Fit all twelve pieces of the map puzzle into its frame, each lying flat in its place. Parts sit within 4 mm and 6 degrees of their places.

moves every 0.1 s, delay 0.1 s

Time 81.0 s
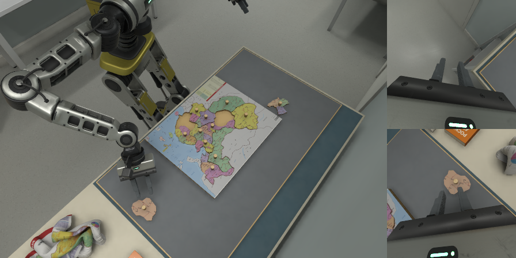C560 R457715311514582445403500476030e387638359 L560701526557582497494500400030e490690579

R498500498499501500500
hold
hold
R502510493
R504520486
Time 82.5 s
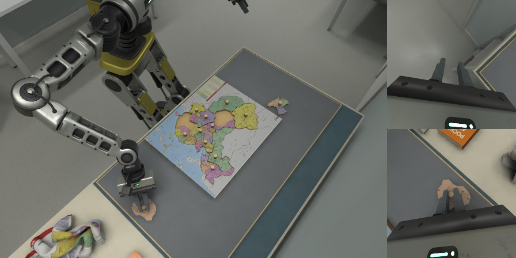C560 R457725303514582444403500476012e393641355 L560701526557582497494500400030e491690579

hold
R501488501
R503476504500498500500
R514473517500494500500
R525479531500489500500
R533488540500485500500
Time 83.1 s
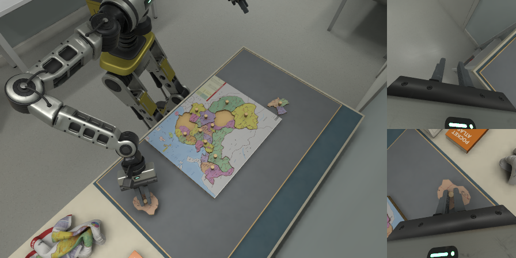C560 R461716308517582445404500471012e390640357 L560701526557582497494500400030e491690579

R536495543500484500500
R537500544500484500500
R537501544500484500500
R536501545500484500500
R536500545500484500500
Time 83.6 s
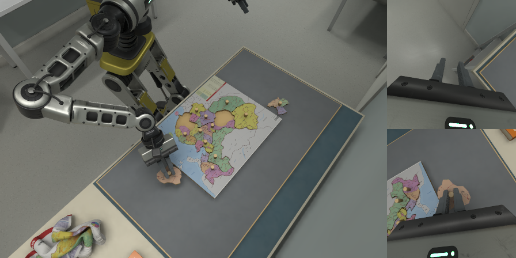C560 R482714333533582453419500442012e397643353 L560701526557582497494500400030e491690579

R536499545500483500500
R536500545500483500500
R536500545500484500500
R536500545500484500500e534512490
R535500545500484500500e538511493
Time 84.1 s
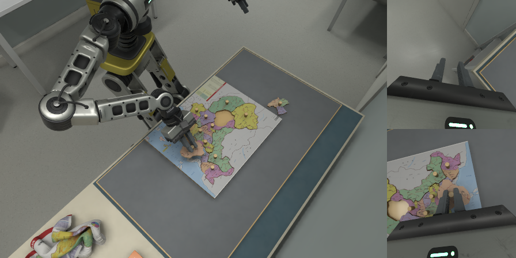C560 R500714355545582464437499422012e409648349 L560701526557582497494500400030e491690579

R535499545500484500500e540511495
R535500545501484500500e542511498
R535500545501484500500e544510501
R534500544500484500500
R532501542500485499500
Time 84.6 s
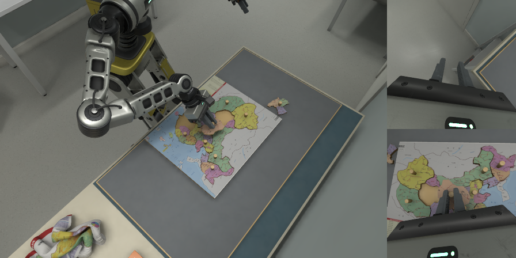C560 R520714381554582480466500406012e436655347 L560701526557582497494500400030e490690579

R526503533500488499500
R518505524500491500500
R509509512500495500500
R503512504
R500514500
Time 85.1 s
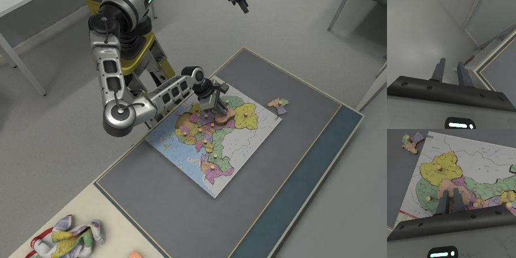C560 R528718392556582488479500402012e447659350 L560701526557582497494500400030e490690579

R500512500
R500508500
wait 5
R500499499
hold
R500499500
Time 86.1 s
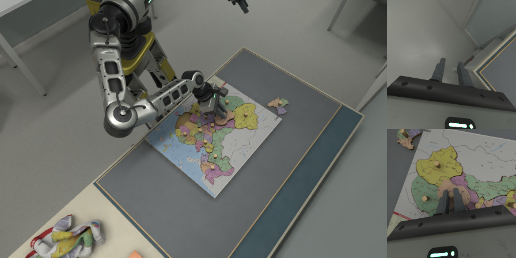C560 R528721392556582488479500402012e447661350 L560701526557582497494500400030e490690579

hold
hold
R500501500e502497500
R500502500
R500502500
R500504501
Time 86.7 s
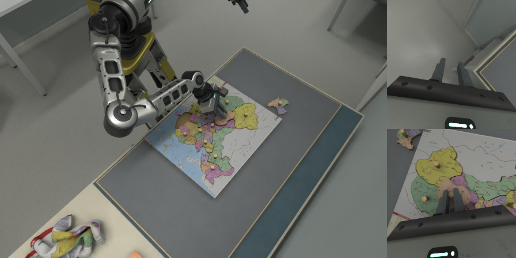C560 R528721392556582488479500402012e447660350 L560701526557582497494500400030e490690579

R500505501
R500505500
R500503500500499500500
hold
hold
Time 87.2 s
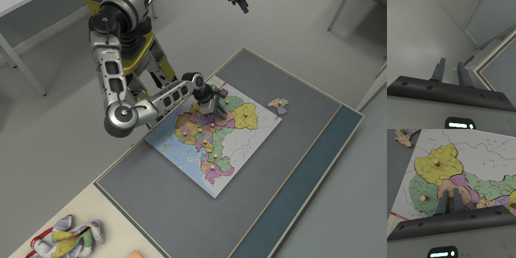C560 R528723392557582488480500402012e447661350 L560701526557582497494500400030e490690579

R500500499500500500518
hold
hold
hold
R500498500
R500489501
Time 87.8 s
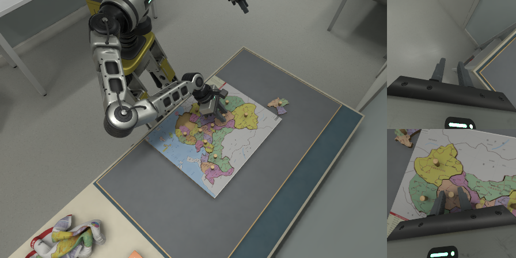C560 R528723392557582488480500402030e447661350 L560701526557582497494500400030e490690579

R503480502500501500500
R517478506500502500500
R532482511500502500500
R542490514500503500500
R545497516500503500500e544502521
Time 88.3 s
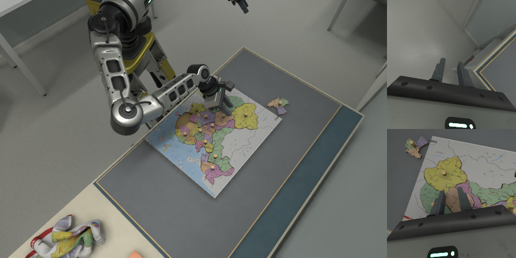C560 R538714395556582487477500403030e458660354 L560701526557582497494500400030e490690579

R546500516500503500500e543501524
R547500516500504500500e541501527
R547501516500504500500
R546501516500503500500
R544501515500503500500
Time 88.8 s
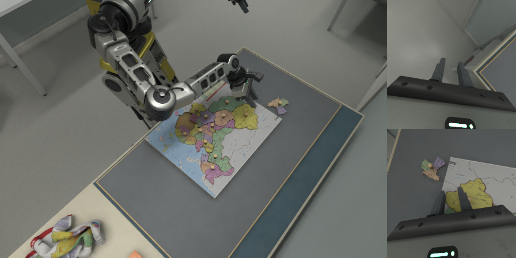C560 R563715404554582483471500404030e480661369 L560701526557582497494500400030e490690579

R541501514500503499500
R533500512500502499500
R524500508500502499500
R513500504
hold
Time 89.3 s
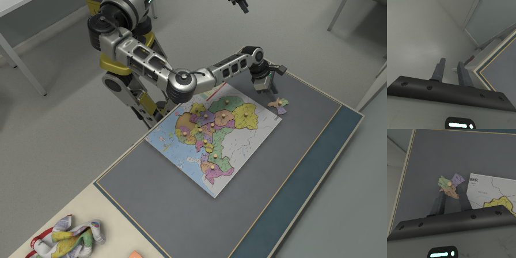C560 R580715410554582481466500406030e490661382 L560701526557582497494500400030e490690579

hold
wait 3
R500500499
hold
hold
hold
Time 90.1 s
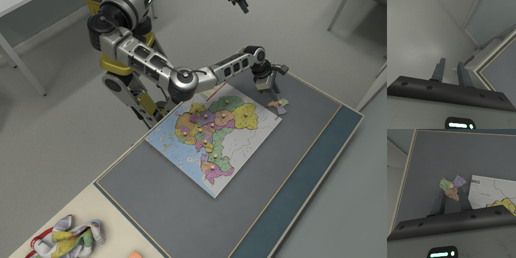C560 R580715410554582481466500406030e490661382 L560701526557582497494500400030e490690579

R508511497
R514521495
R515523496
R512518497
R507510498
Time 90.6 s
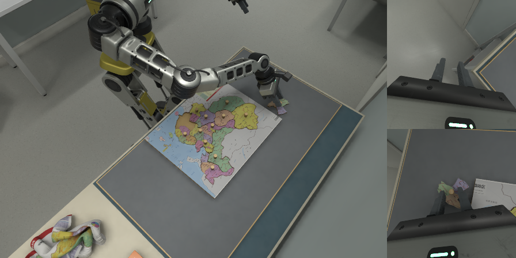C560 R586723408554582481466500406030e492664387 L560701526557582497494500400030e490690579

hold
hold
R500499500500500500470
hold
hold
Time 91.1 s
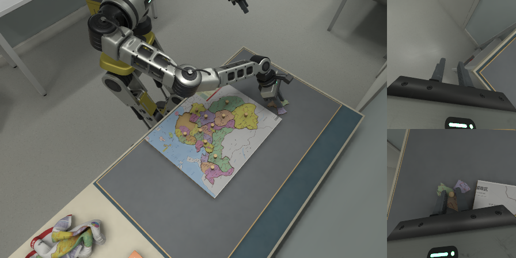C560 R587724408554582481467500406012e493665389 L560701526557582497494500400030e490690579

R500500500
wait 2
R500487499
R497475495500499500500
R489473482500495500500
R481479467500491500500
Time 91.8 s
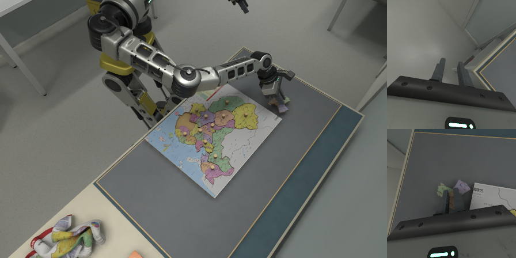C560 R585717405555582482469500405012e491662383 L560701526557582496494500400030e490690579

R474488459500489500500
R469496458500488500500e462493455
R463501461500487501500
R459501465500487501500
R454501473500488500500
